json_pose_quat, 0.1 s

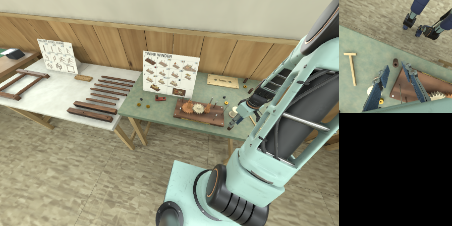R 434 -138 85, 0 0 -100, -63 77 0, 44. Base. Camera -11 155 692, 55 16 -82, 27 -96 0
{"arm": {"position": [0.434, -0.138, 0.085], "rotation": [0.002, -0.337, 0.941, 0.000], "gripper": 0.044}, "base": [0.000, 0.000, 0.000]}

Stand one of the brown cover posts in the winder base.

{"arm": {"position": [0.434, -0.138, 0.082]}}
